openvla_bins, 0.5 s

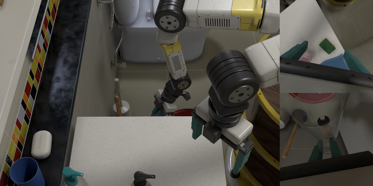R 63 119 1666, -37 68 63, 37 73 -57, 22. L 177 129 865, 6 60 80, 68 56 -47, 110. Camera 1892, -6 -60 -80

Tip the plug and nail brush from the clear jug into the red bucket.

160 129 138 102 75 153 0 128 128 128 128 128 128 255
